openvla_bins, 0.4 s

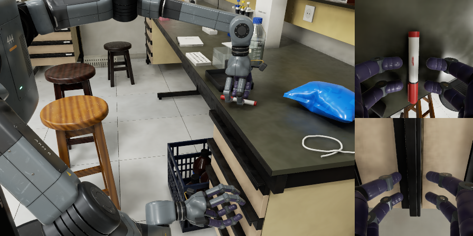R 198 292 969, 98 -5 20, 5 -88 -47, 44, tips 22 -31 176, 22 32 176, -22 32 176, -22 -32 176. L 228 -64 1087, 5 89 45, -44 42 -79, 37, tips 22 29 156, 22 -28 156, -22 -28 156, -22 28 156. Camera 830, 1 -88 -48

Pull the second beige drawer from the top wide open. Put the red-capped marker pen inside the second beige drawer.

143 127 131 130 132 121 75 128 128 128 128 128 128 128 128 128 128 128 128 128 136 132 128 128 128 41 128 125 126 128 136 125 128 136 125 128 120 125
